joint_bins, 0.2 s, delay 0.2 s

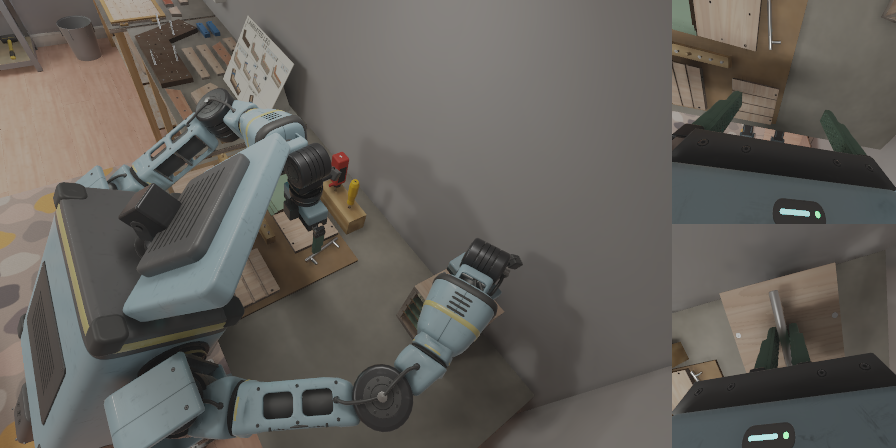R joints 139 36 -87 57 87 -91 23, 706 -345 215, 30 -1 -96, -4 -100 -1, 16. L joints 153 7 -84 86 119 -100 84, 431 -34 277, 0 0 -100, 0 -100 0, 110. Torso joints 297. Base. Camera 175 -444 944, 40 46 -79, 84 -54 11

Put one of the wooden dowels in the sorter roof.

134 127 131 126 128 120 127 102 128 128 128 128 128 128 128 255 128 128 128 128
